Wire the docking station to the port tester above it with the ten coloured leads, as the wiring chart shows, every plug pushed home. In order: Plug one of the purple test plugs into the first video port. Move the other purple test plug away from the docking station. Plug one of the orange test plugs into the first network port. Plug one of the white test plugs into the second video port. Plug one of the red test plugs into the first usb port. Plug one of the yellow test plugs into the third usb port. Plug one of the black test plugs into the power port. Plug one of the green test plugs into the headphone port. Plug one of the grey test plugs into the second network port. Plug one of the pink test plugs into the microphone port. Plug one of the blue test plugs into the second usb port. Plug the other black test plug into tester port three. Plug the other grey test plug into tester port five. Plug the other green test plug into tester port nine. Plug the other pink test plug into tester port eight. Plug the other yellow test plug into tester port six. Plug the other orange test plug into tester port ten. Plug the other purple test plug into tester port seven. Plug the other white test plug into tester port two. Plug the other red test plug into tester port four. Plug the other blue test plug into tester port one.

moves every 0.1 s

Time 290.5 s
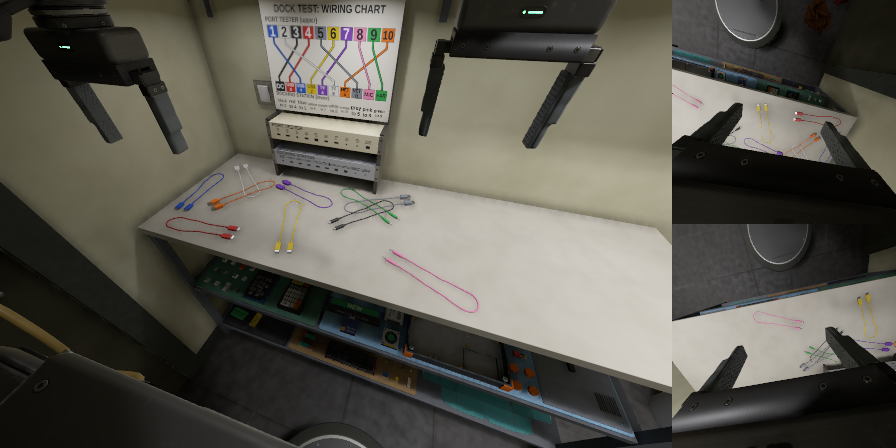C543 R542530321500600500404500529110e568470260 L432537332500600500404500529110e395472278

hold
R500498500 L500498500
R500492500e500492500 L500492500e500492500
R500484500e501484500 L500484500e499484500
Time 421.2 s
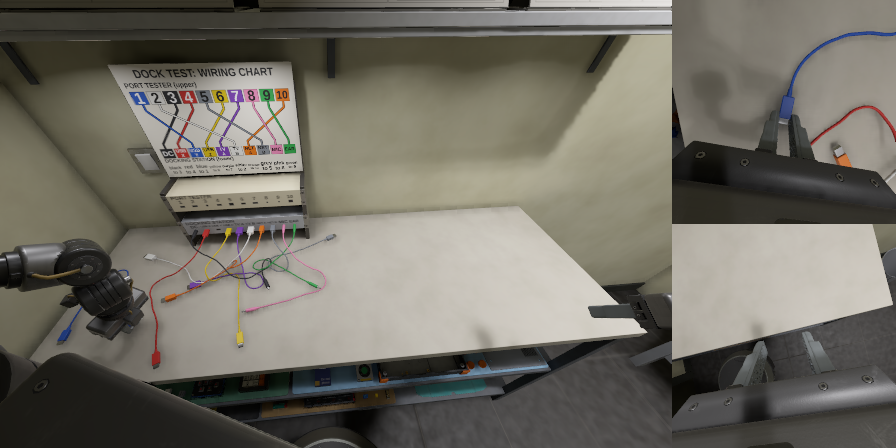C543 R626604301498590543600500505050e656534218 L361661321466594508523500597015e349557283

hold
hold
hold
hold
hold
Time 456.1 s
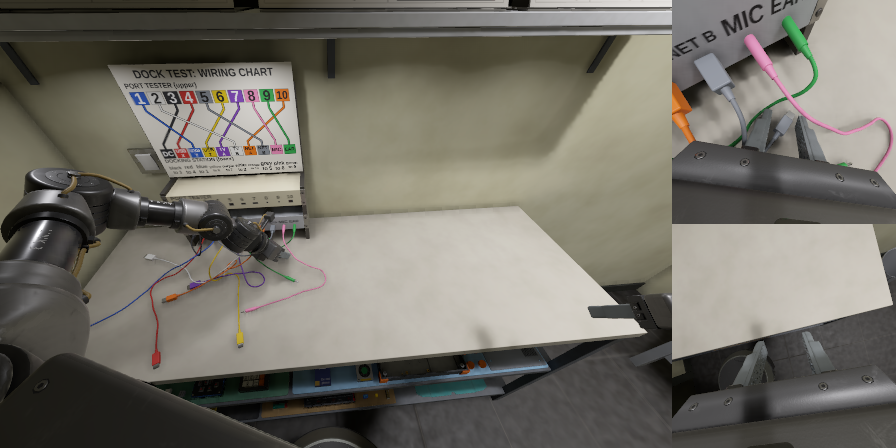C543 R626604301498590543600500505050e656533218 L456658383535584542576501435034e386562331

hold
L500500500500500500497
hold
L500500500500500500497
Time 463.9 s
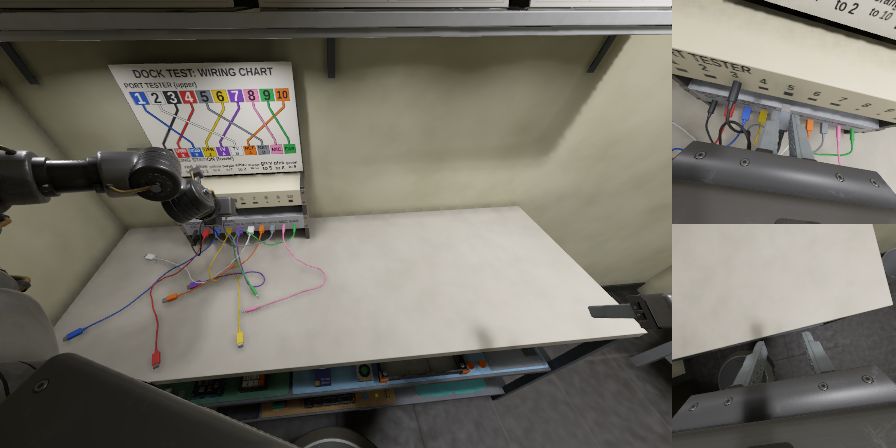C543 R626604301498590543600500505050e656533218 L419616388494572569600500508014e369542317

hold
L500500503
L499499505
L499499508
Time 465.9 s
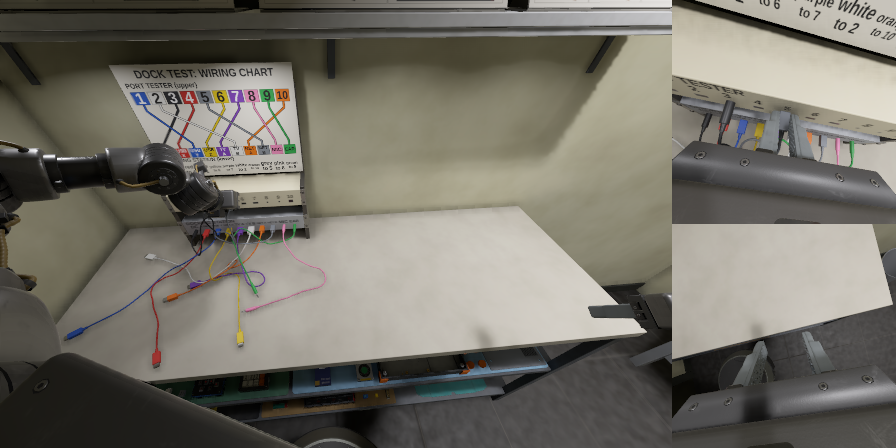C543 R626604302498590544600500505050e656533219 L418616396494571570600500508014e371543319

hold
L499500505
L500500503500499500500
L500500501
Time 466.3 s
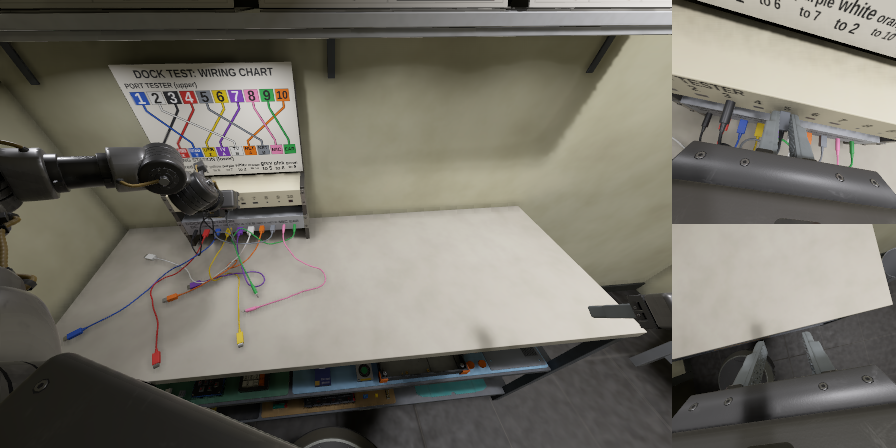C543 R626604301498590544600500505050e656533219 L418616395494572569600500509014e371542319

L500500499500500500500
hold
hold
L501499499
L501499499499500500500
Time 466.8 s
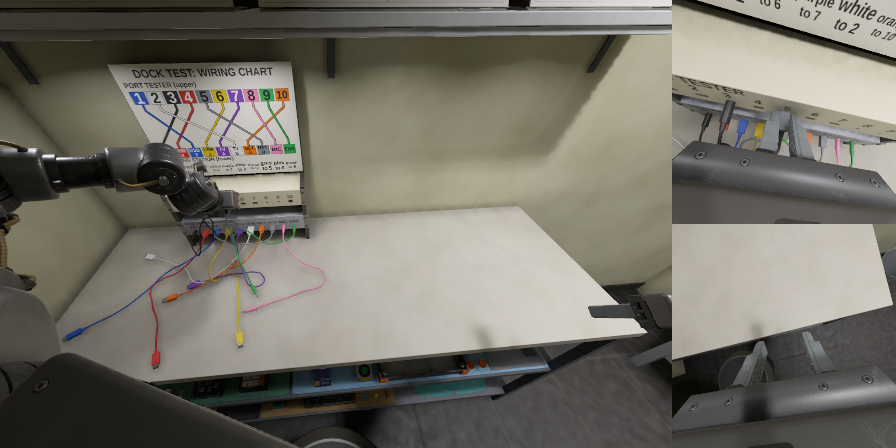C543 R626604301498590543600500505050e656533218 L418616395494571570600500509014e371542318

L501500499499500500510
L500500500500500500509
L500500500501500500500
hold
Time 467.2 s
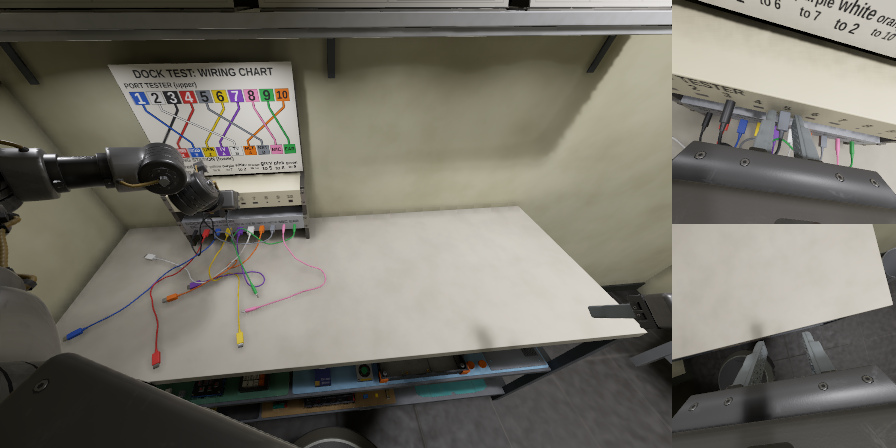C543 R626604301498590543600500505050e656533218 L418616395494571570600500509023e371542319

L500499499
L500496497
L501492492
L501487486
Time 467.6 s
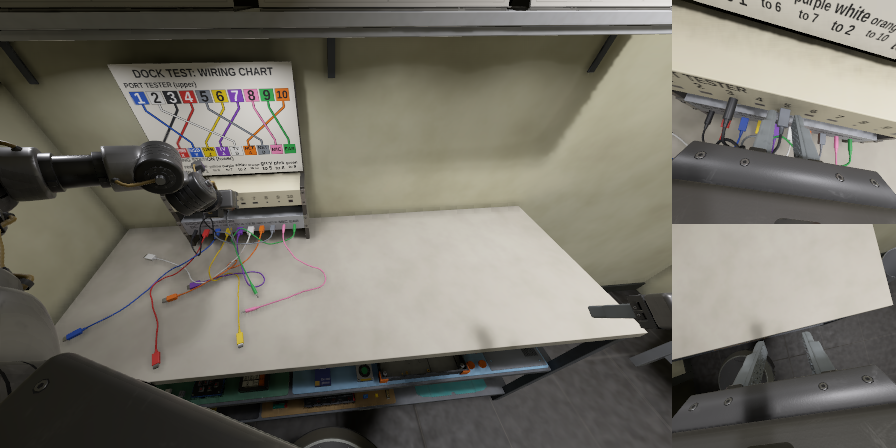C543 R626604301498590543600500505050e656533218 L419614393494571570600500509023e371542318

L502482479
L503478471
L504478466500504500500
L505480465499509500500
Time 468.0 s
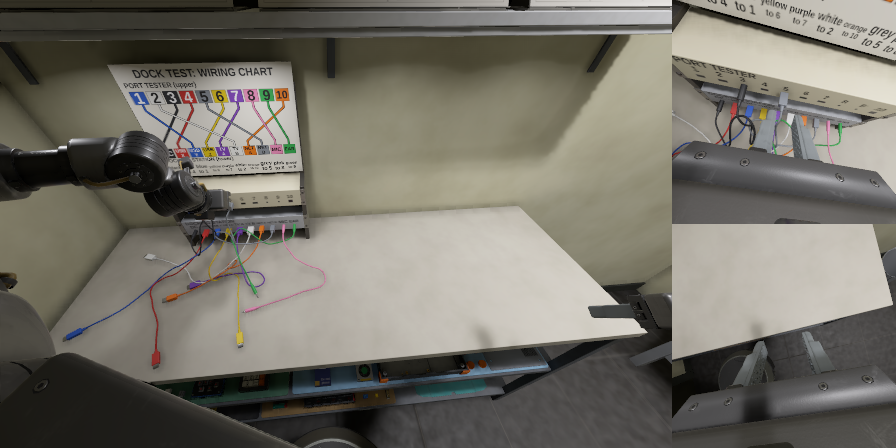C543 R626604301498590543600500505050e655533218 L420605380497571570600500505023e367539313

L507487466497517500505
L509494470497526500500
L511500474497533501518
L513502477497538501500
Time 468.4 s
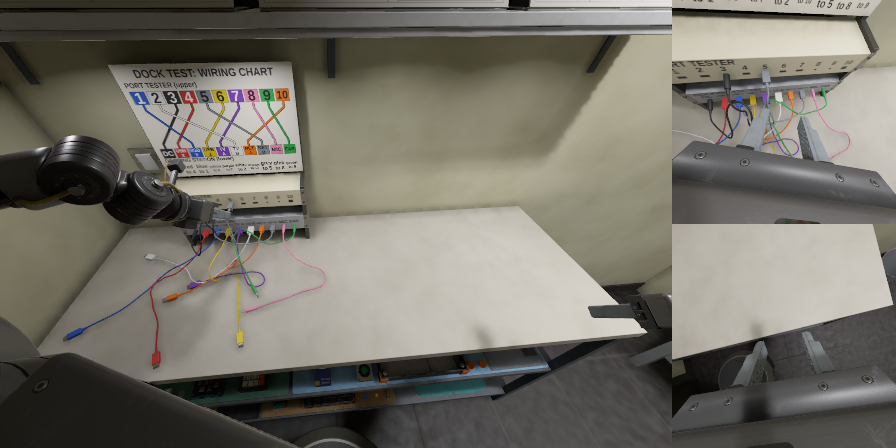C543 R626604301498590543600500505050e656533218 L424603369522574564594501467041e356546298

L514502479496541501509
L514501481497542502500
L514500484497543502500
L513500486497543502500
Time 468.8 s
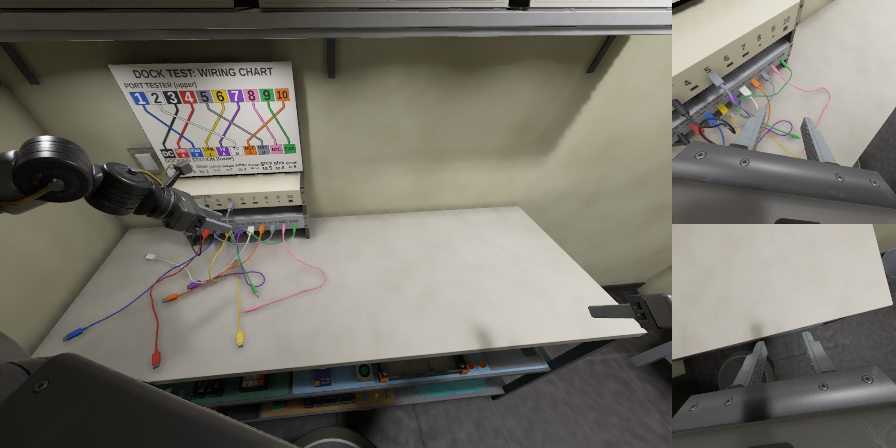C543 R626604301498590544600500505050e656533219 L429603361550578537559500419050e351550290

L512500488498542503500e509487518
L511502487498541503500e513481525
L511504485499541503500
L511510483499541504500
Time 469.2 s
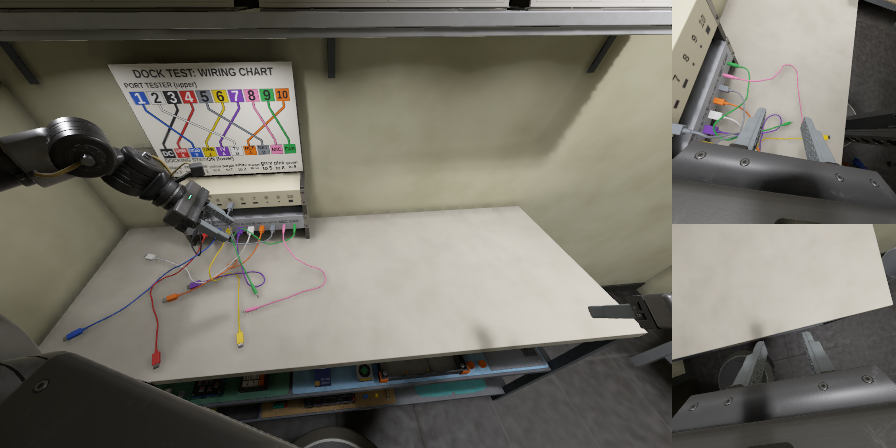C543 R626604301498590543600500505050e656533218 L434605355559581502504500400050e357544299

L511517483500539504500
L510524484500537503500
L507531486501530502500
L504535490501521502500
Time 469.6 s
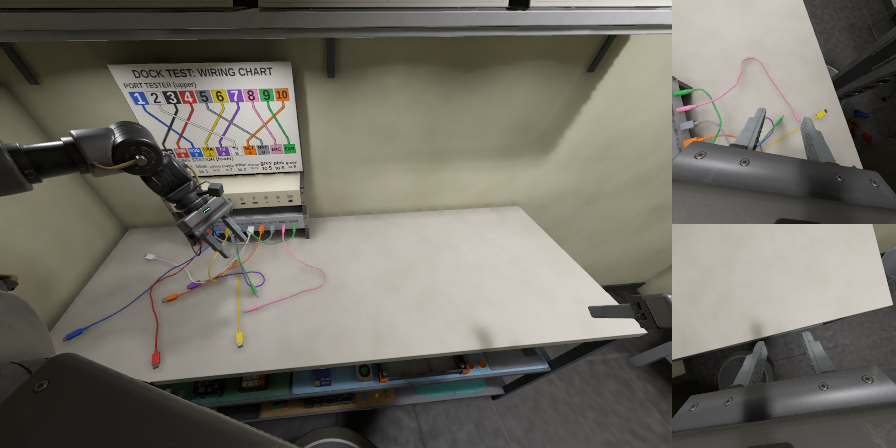C543 R626604301498590543600500505050e655533218 L437616348550583476457500410050e367540313

L502539494501512501500
L501540497500506501500
L499540499
L500540500e507514509
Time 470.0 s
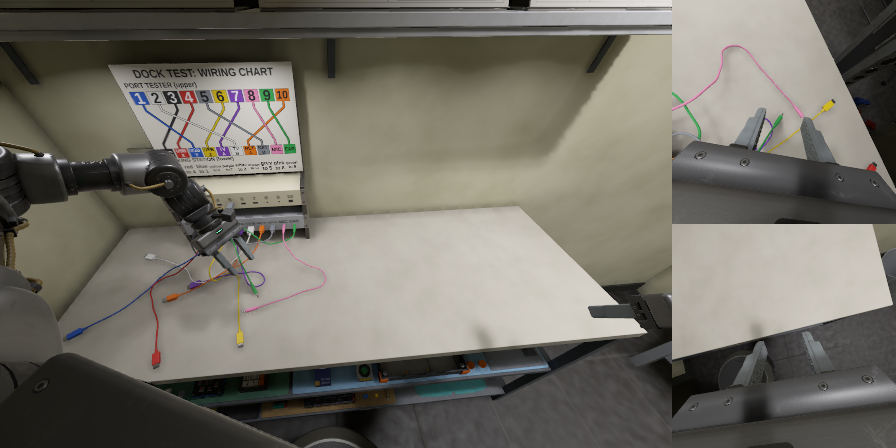C543 R626604301498590543600500505050e656533218 L438632347547584472449499414050e372544320

L500539500e505515508
L500537500e508515508
L499532500e506513507
L499524500
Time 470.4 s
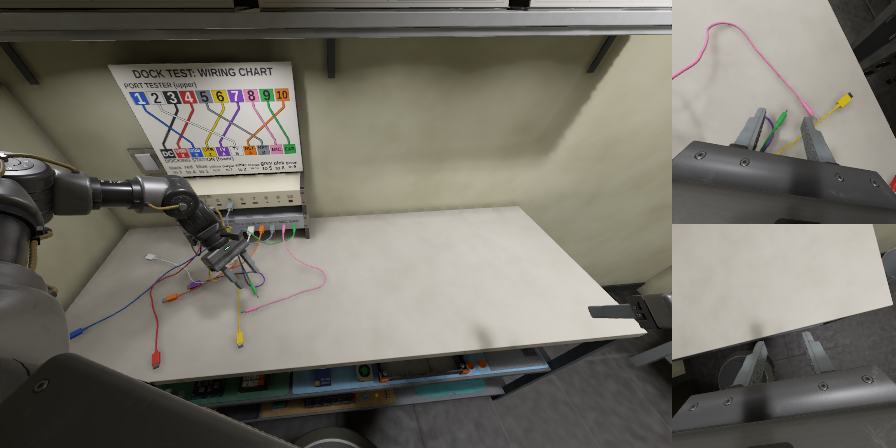C543 R626604301498590543600500505050e656533218 L438647347547584472449499414050e375550323

L500515500
L500507500
L500502500
hold
hold
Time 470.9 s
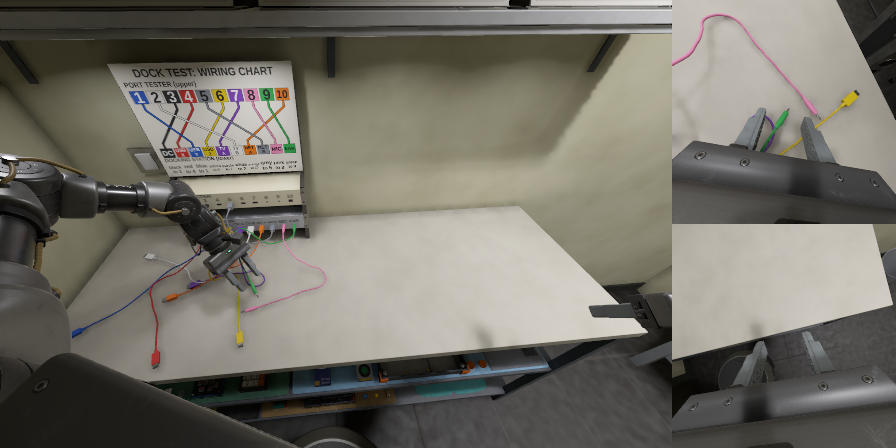C543 R626603301498590543600500505050e656533218 L438650348547584472450500414050e376552324

L501503499500498500497
L502507499501497500500
L502511498501496500500
L502513498500496499500
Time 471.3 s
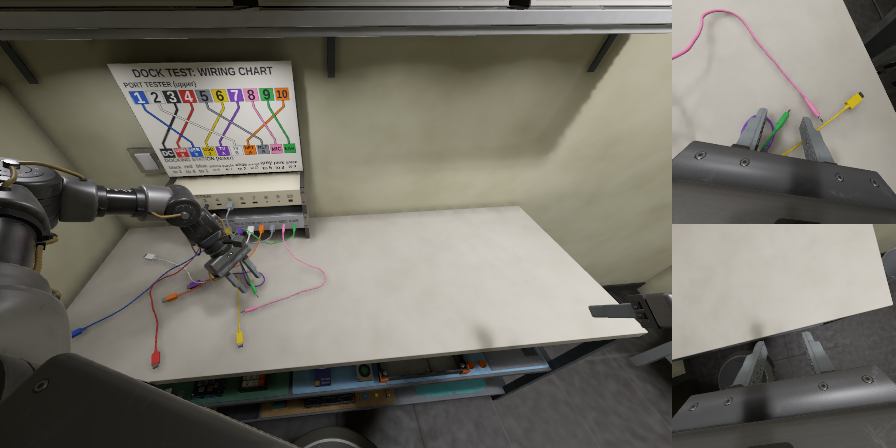C543 R626604301498590543600500505050e656533218 L439652347548584475453500412047e376554323

L501513498500497499497
L501511499
L500508500500499500497
L500505500
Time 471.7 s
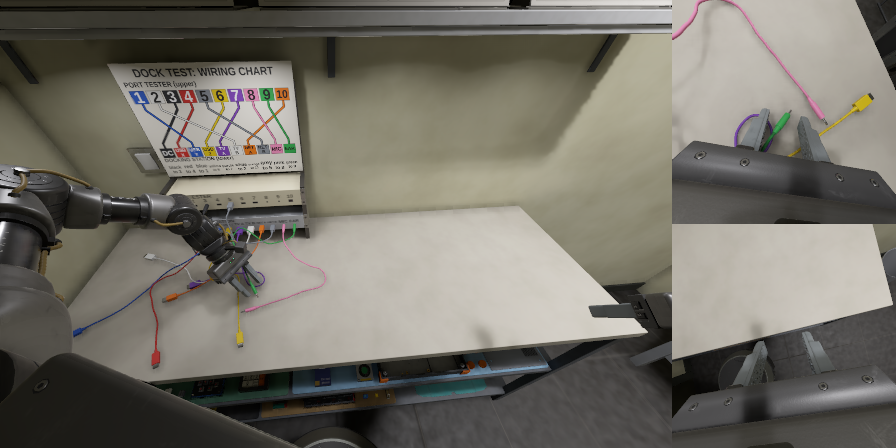C543 R626603301498590543600500505050e656533218 L439657347549584476455500411041e376557323

L500502500500500500497
hold
L500500500500500500497
hold
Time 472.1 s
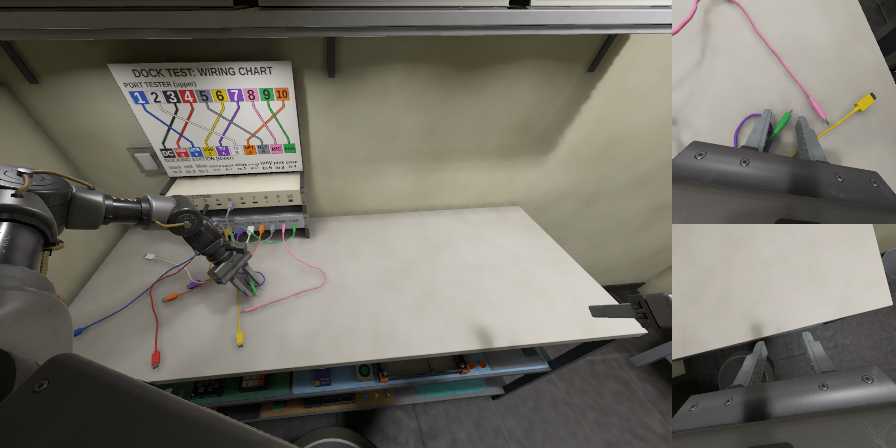C543 R626603301498590543600500505050e656533218 L439658347549584476455500411035e376557324

L500500500500500500497
hold
L500499499500500500497
hold
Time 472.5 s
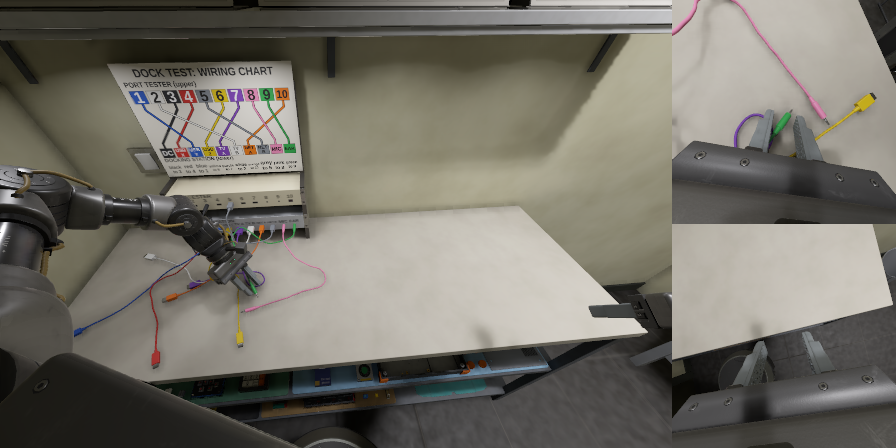C543 R626604301498590543600500505050e656533218 L439658347549584476455500411029e376557324

L500500500500500500497
hold
L500500500500500500497
hold
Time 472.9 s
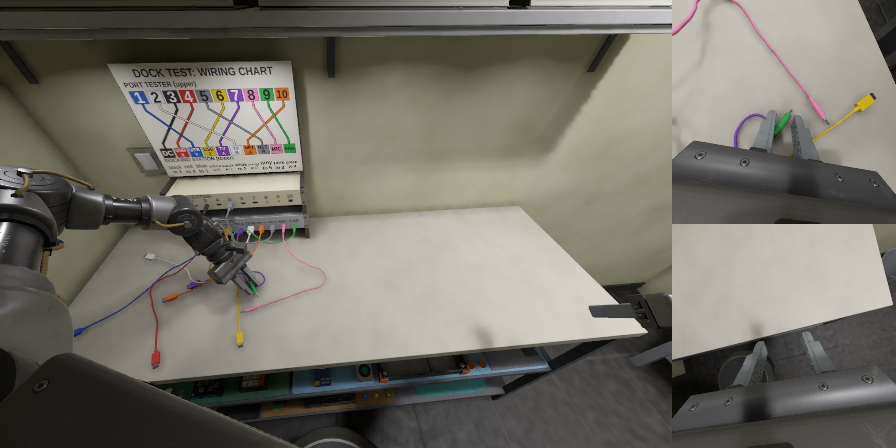C543 R626604301498590543600500505050e656533218 L439658347549584476455500411023e376557324

L500500500500500500497
hold
L500500500500500500497
hold
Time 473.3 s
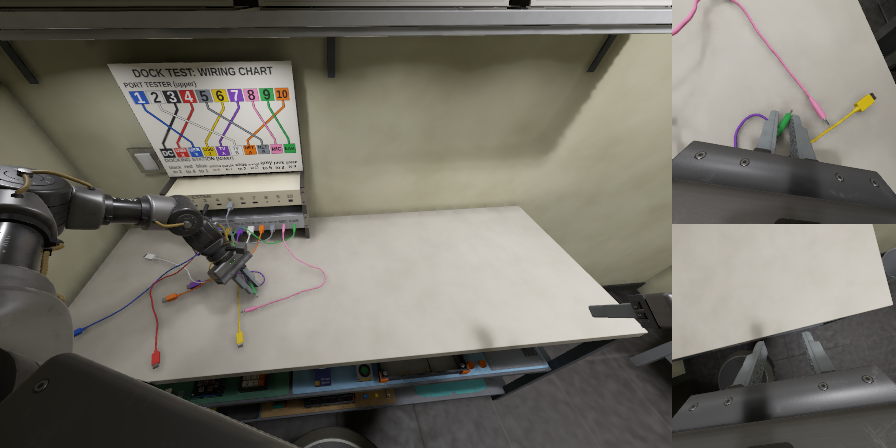C543 R626603301498590543600500505050e656533218 L439658347549584476455500410017e376557324

L500500500500500500497
hold
L500500499500500500497
hold
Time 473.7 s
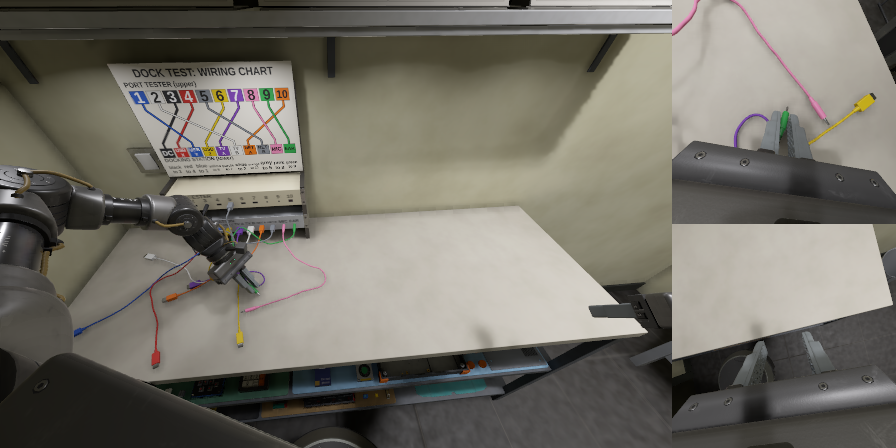C543 R626603301498590543600500505050e656533218 L439658347549584476455500411011e376557324

L500500500500500500497
hold
hold
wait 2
L500501500
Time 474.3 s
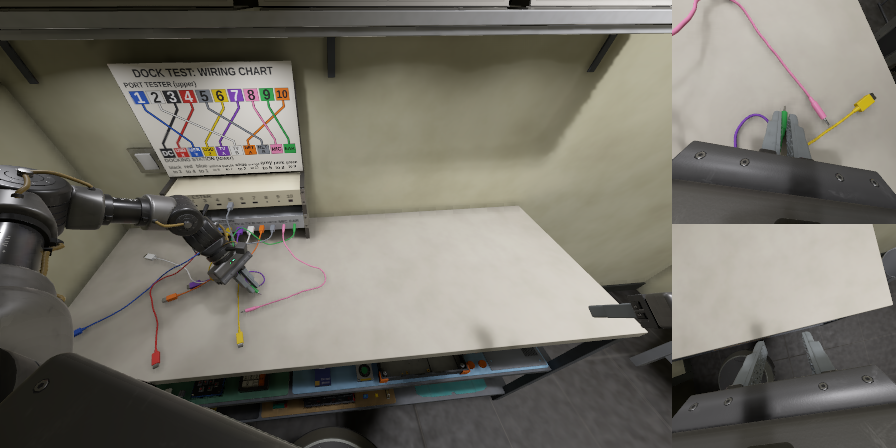C543 R626603301498590543600500505050e656533218 L439658347549584476455500411009e376557324

L500503500
L500506500
L500508499
L500508499
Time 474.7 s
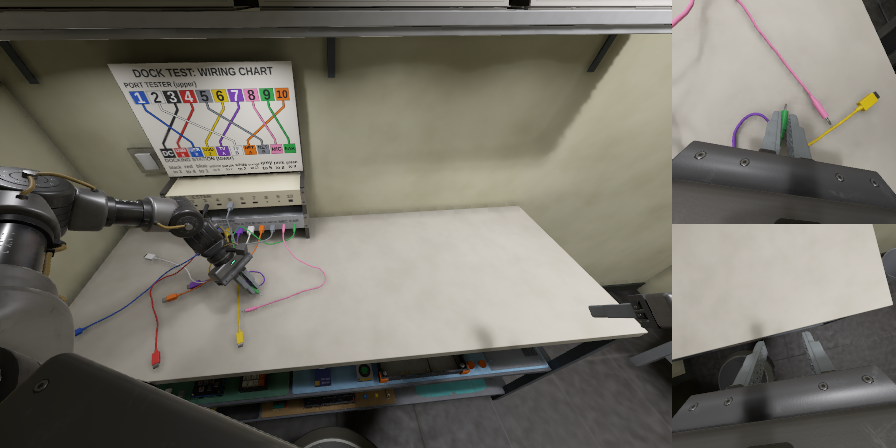C543 R626604301498590543600500505050e656533218 L439659347549584476455500410010e376558324

L500506500
hold
L501503499
hold
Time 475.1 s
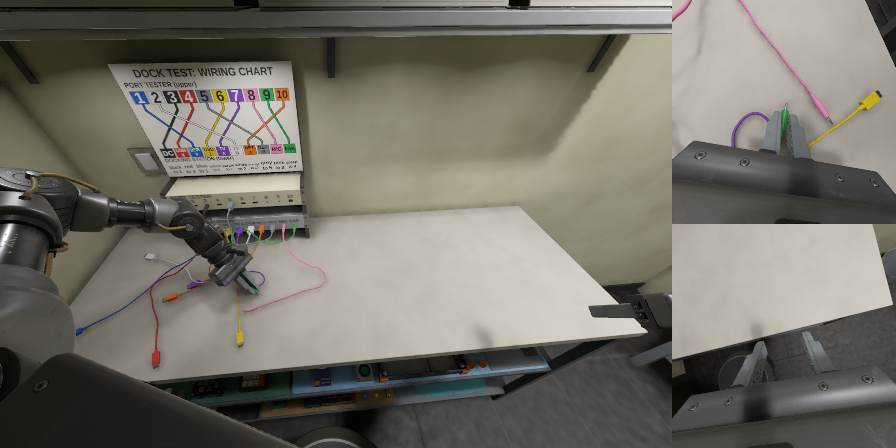C543 R626604301498590544600500505050e656533219 L439660347549584476455500410009e377559324

hold
L501502499500500501495
L501501499500500501495
L501501499500500500495
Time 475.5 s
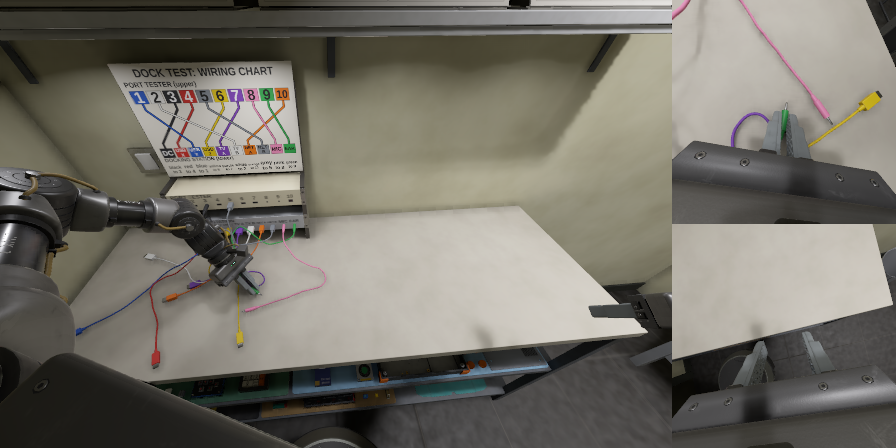C543 R626604301498590543600500505050e656533218 L439660347549584476455500410009e377559324

L500501500
hold
hold
L500497500
L500491500
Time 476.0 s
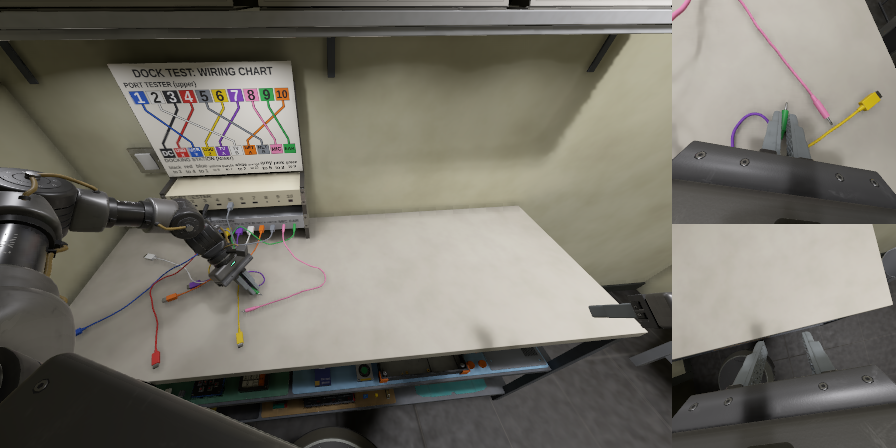C543 R626603301498590543600500505050e656533218 L439660347549584476455500410009e377558324

L500483500
L500476500
L500470500
L500466500
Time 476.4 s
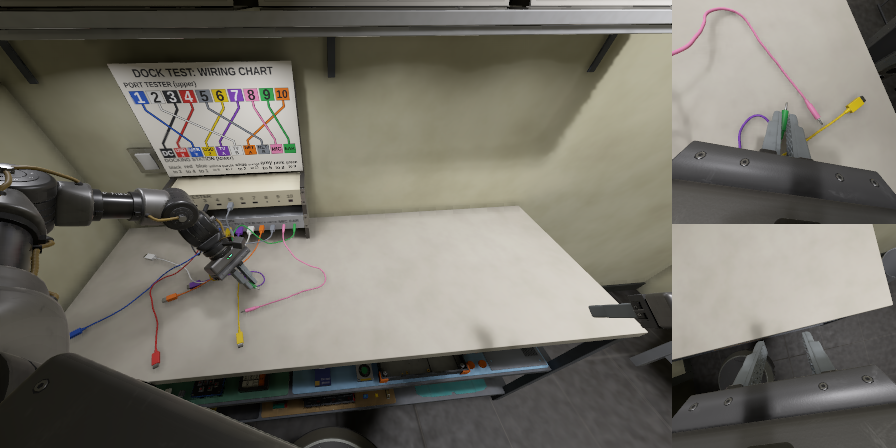C543 R626603301498590543600500505050e656533218 L439651347549584476456501410009e374554322

L500464500
L501464500e495483493
L501464500e494481494
L500464500
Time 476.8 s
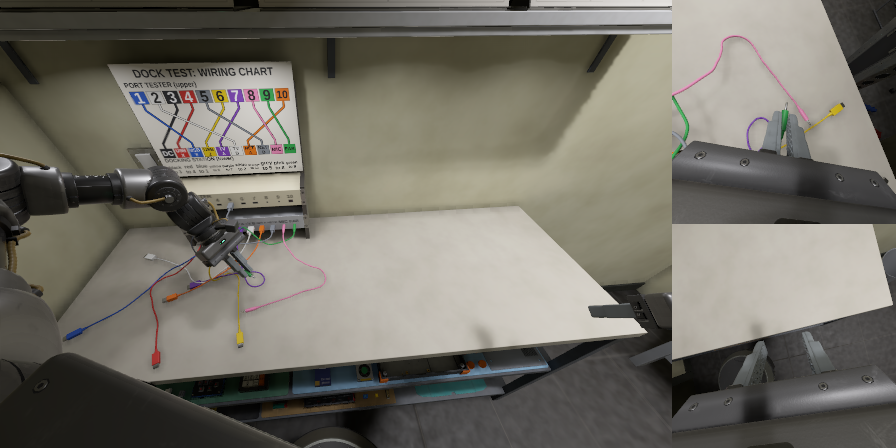C543 R626604301498590543600500505050e656533218 L439636347549584476456501410009e370547318

L500464499
L500465499
L500468500
L500473500
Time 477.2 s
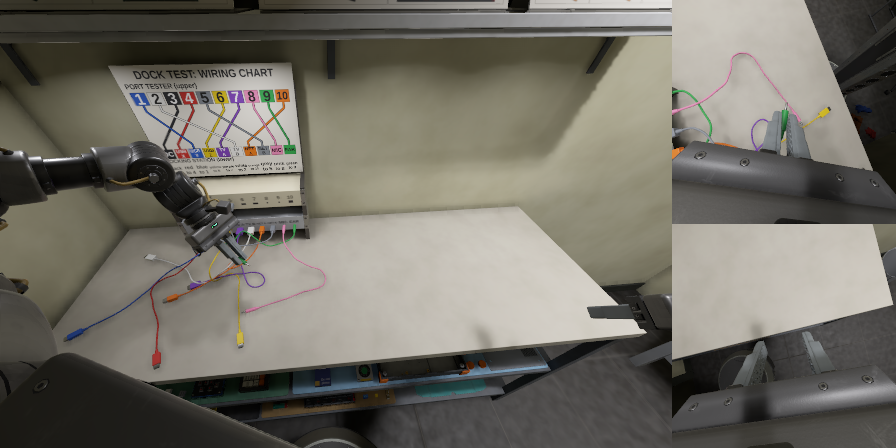C543 R626604301498590543600500505050e656533218 L439622347549584476456501410009e368542315

L500481500
L500488500
L500494500
hold
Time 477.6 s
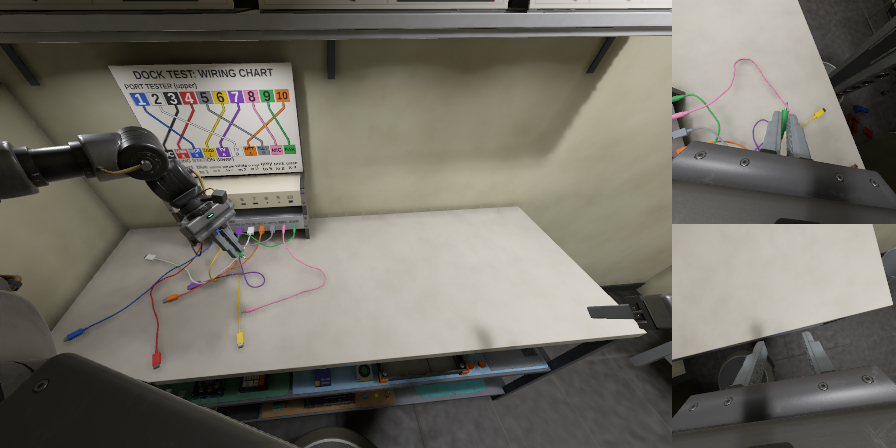C543 R626604301498590543600500505050e656533218 L439616347549584476456500410009e367541314

hold
hold
L502496502500496500500
L504491505500491499500
L506485510500483499500
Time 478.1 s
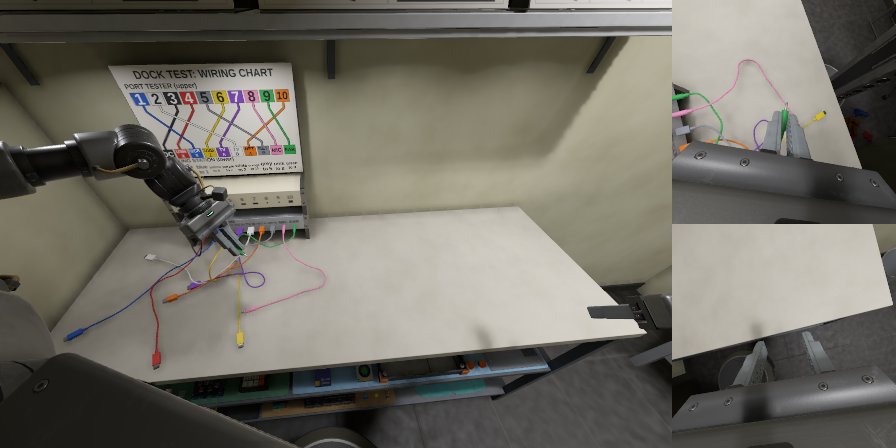C543 R626604301498590543600500505050e656533218 L440614347551583479461500408009e366541313

L508480514499475498500
L510479517500468497500
L512480519500463496500
L512486520501461496500
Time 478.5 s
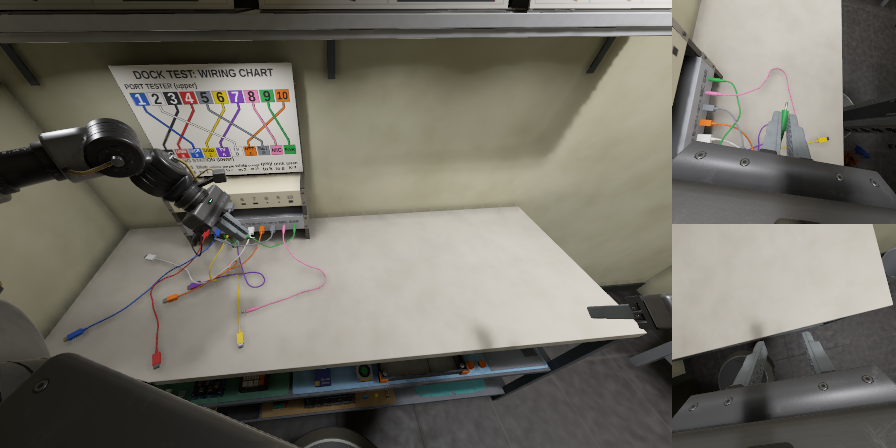C543 R626604301498590543600500505050e656533218 L444606354558582502503500400009e361543307

L512492519501461496500e495501491
L512496517501461496500
L512497516502462496500
L512500516502462497500
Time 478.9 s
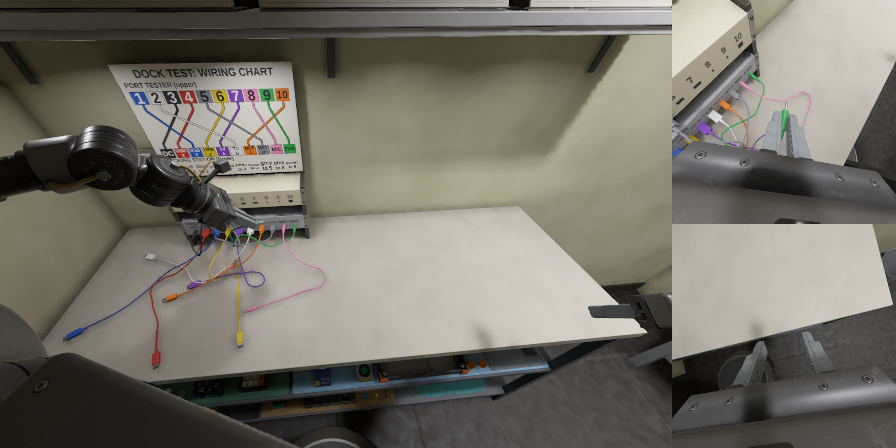C543 R626604301498590543600500505050e656533218 L449603362552578535556500417009e361542305

L511501517503461498500
L511504519503461498500
L511506521503461499500e557471552
L510511523503462500500e575467557
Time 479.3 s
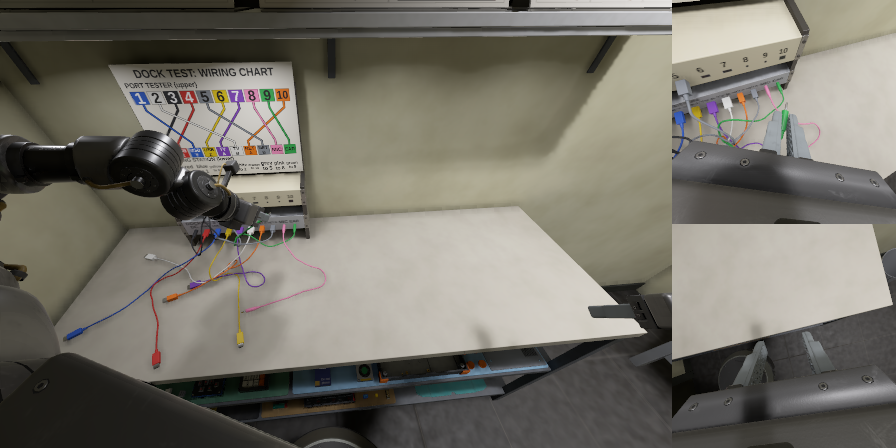C543 R626604301498590543600500505050e656533219 L453605369527575560591499459009e375535321

L509513526503464500500e586471553
L507516527503469500500
L504517528503476501500
L500517527502485501500
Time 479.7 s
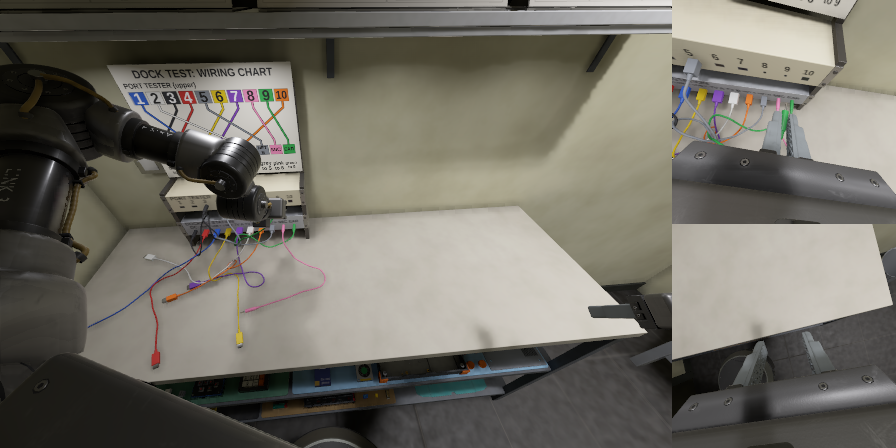C543 R625604301498590543600500505050e655533218 L456611380500572569600499501009e404528338

L497515525501492501500
L496511520
L498507514
L499504508
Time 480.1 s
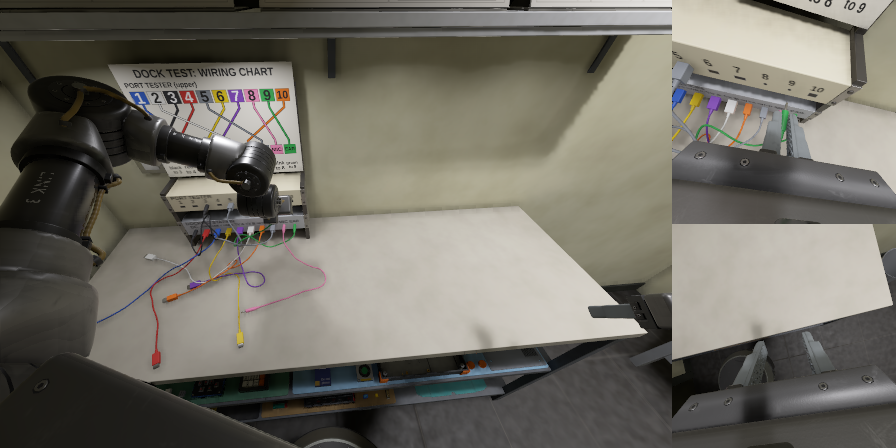C543 R626604301498590543600500505050e656533218 L456616389494572569600500508009e409533340

L500501503
hold
hold
hold
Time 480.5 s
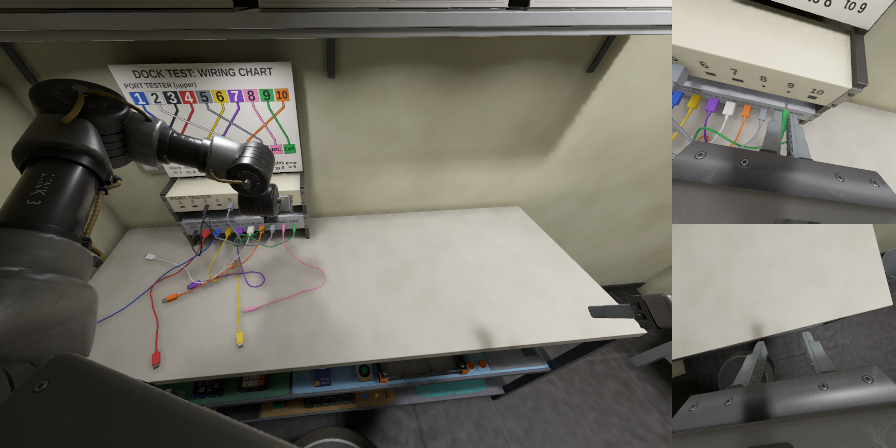C543 R626604301498590543600500505050e656533218 L456616390494572570600500508009e408533340

L499500503
L500500506
L500500509
L499500511
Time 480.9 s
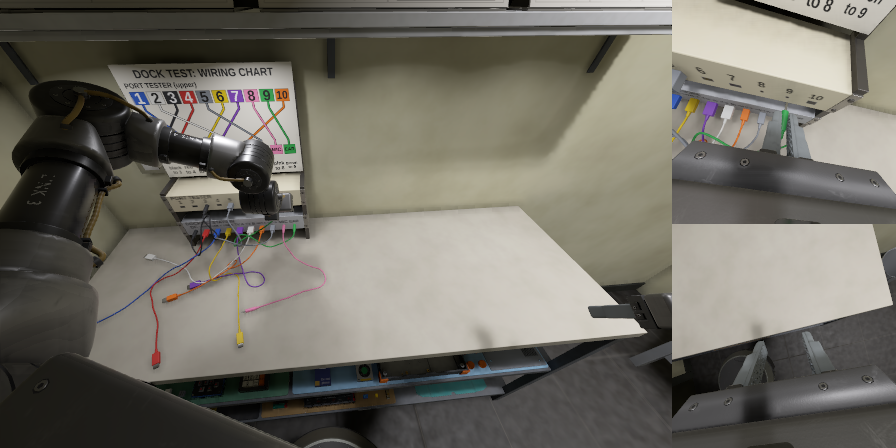C543 R626604301498590543600500505050e656533218 L456616393494572570600500508009e408534340

L498500511501500500500
L498500509
L499500507
L500501506501500500500
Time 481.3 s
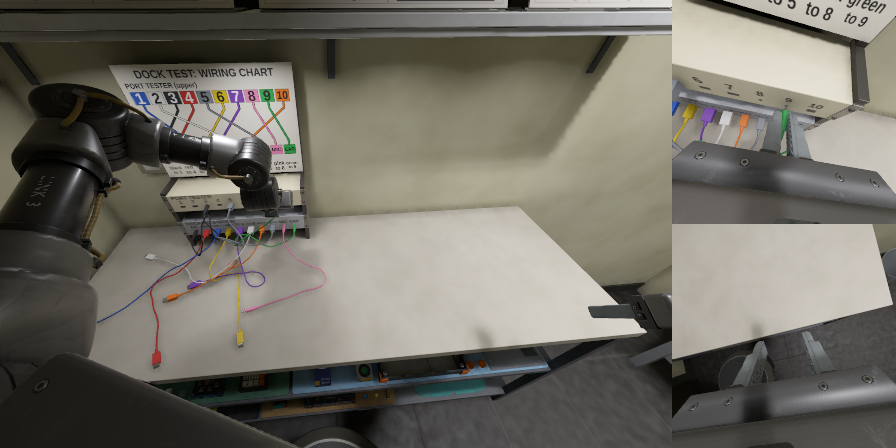C543 R626604301498590544600500505050e656533219 L455616396494571570600500508009e407535341

hold
hold
hold
L499500505
L499500508
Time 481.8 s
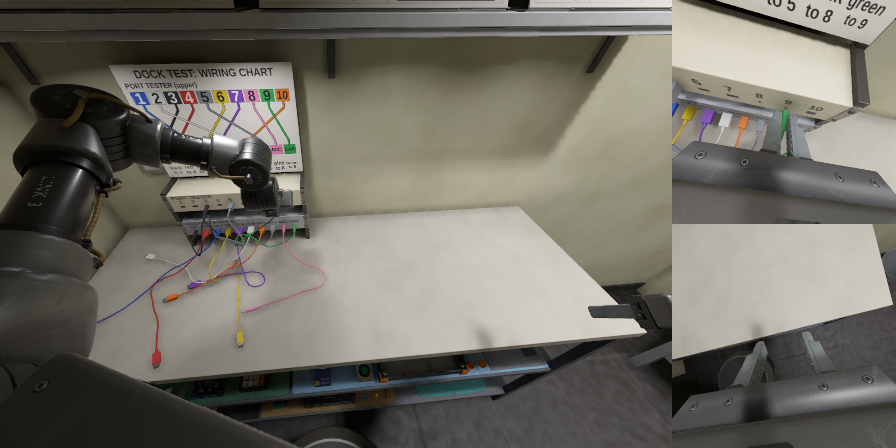C543 R626604301498590544600500505050e656533219 L455616397494571570600500508009e407535341

L499501510
L499501512
L499501512
hold
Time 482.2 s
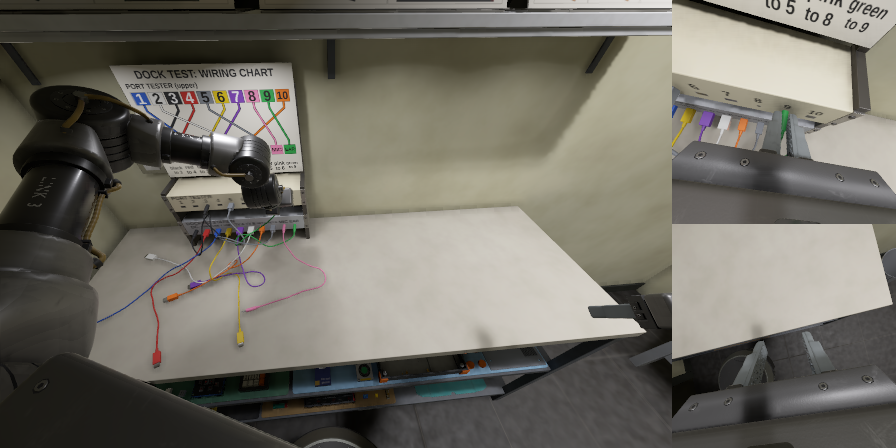C543 R626604302498590544600500505050e656533219 L455616399494572570600500508009e407535341

hold
L499500505
L499500503501500500500
L500500501500500500500e502496500
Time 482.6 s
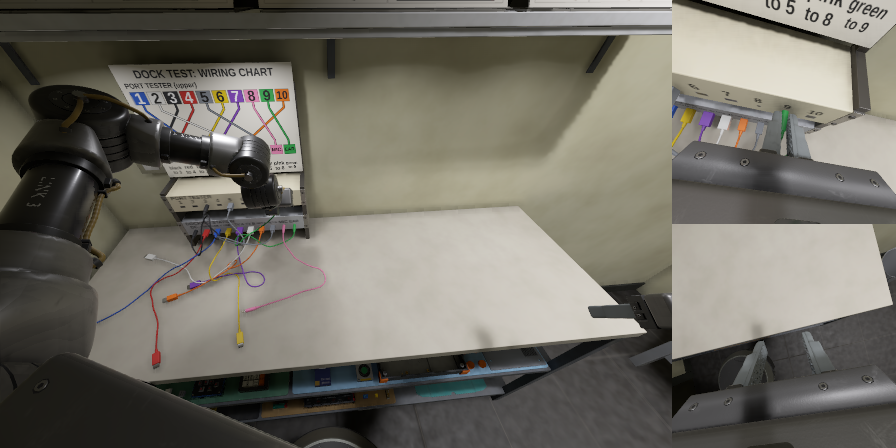C543 R626604301498590544600500505050e656533218 L455616398494571570600500508009e407535340

L500500499
hold
L500500499
L500500499499500500500
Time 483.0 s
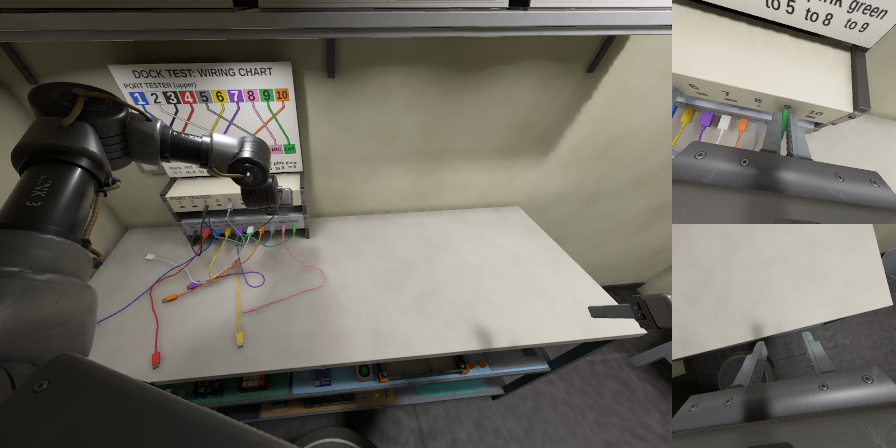C543 R626604301498590543600500505050e656533218 L455616398494571570600500508009e407534340

hold
hold
L500500500500500500510
hold
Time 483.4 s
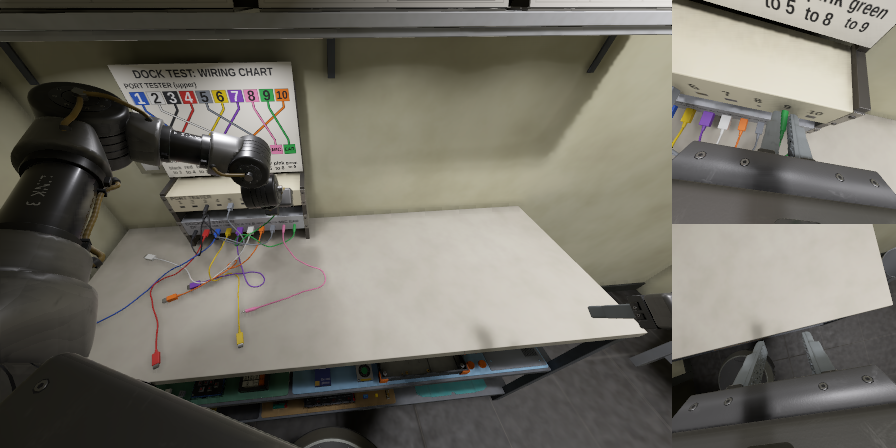C543 R626604301498590543600500505050e656533218 L455616398494572570600500508018e407534340

hold
hold
L500498498
L500495495
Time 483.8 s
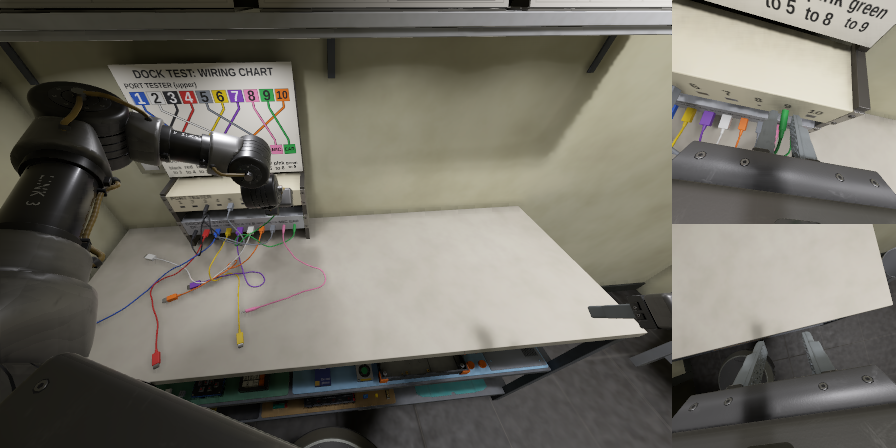C543 R626604301498590543600500505050e656533218 L455616397494572569600500508019e407534340

L501489489
L501484482
L502479474
L503478468499499500500e509475496
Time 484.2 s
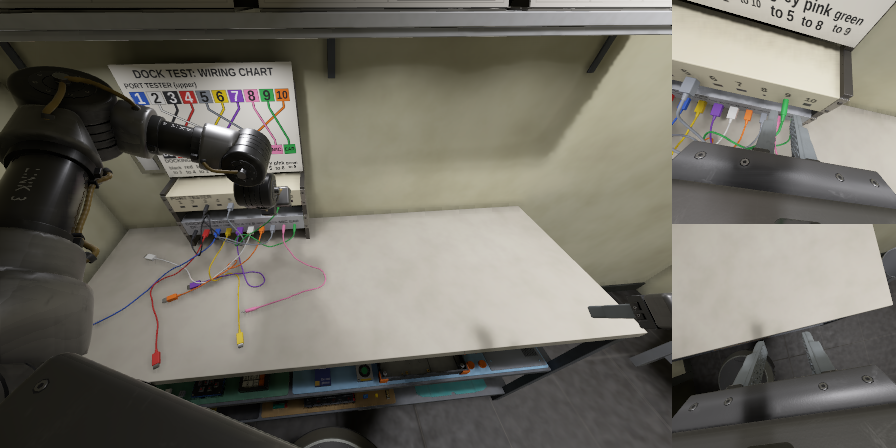C543 R626604301498590543600500505050e656533218 L456609389494572570600500508019e407529339

L502480464498494500500e525464497
L499484462497487500509e541457497
L494491463495478500500e556453494
L490497466494469499523e562458492
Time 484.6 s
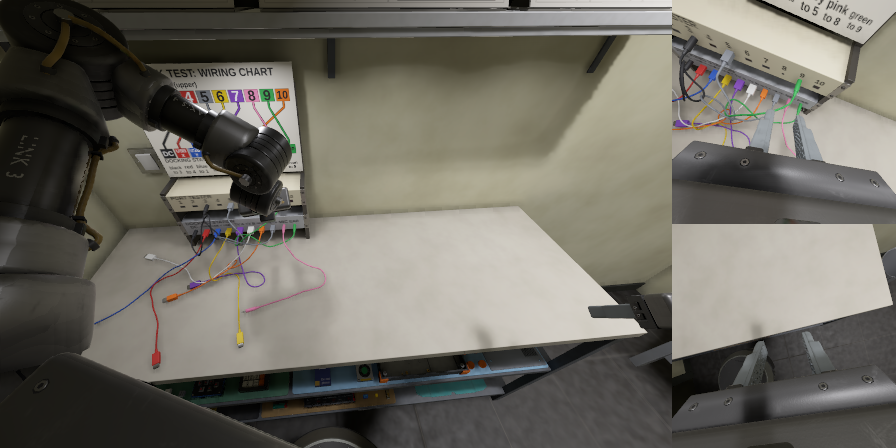C543 R626604301498590543600500505050e656533218 L455603373481575563595500530034e421513337

L487499467493463498500e555467490
L485501467492460496508e540476490
L484503467493458495500e523487494
L484506467494458494500e508498499
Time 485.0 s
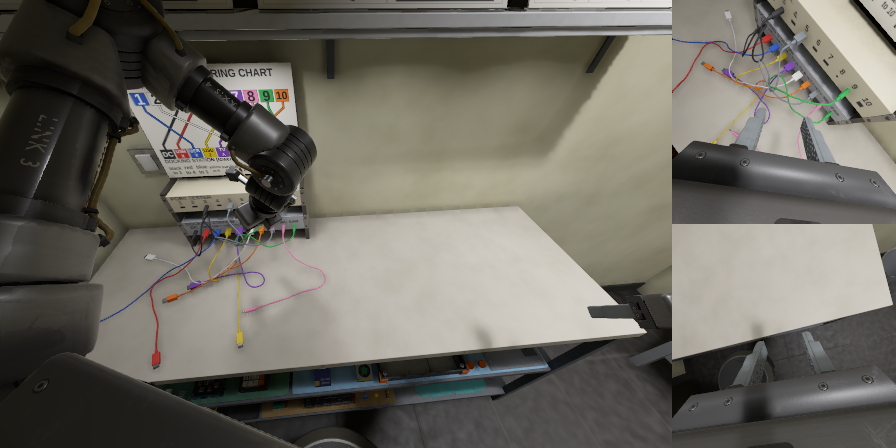C543 R626604301498590543600500505050e655533219 L448604360456582537564499577049e438503333

L486513466495458493500e495508504
L487519466495458492500e486513507
L487529466497458492500
L487538466498459492500
